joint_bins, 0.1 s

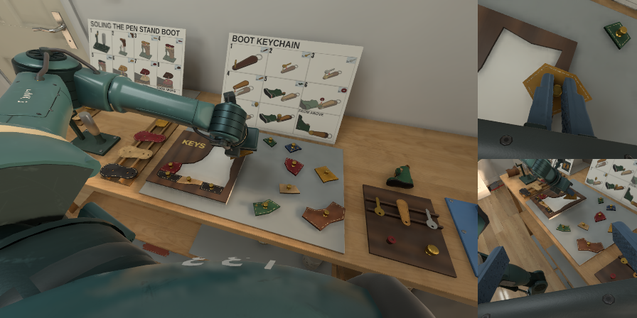R joints 71 108 -54 126 -15 63 -68, 300 -248 373, 20 91 -36, 98 -20 3, 110. L joints 83 60 -102 124 -139 79 96, 466 276 87, 53 22 -82, 38 -92 0, 10. Torso joints 397. Base. Head 32 47. Camera 97 42 504, 58 36 -73, 53 -85 0

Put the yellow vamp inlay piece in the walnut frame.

128 128 128 128 128 128 128 255 128 145 126 135 127 113 109 0 128 128 128 128 128 128
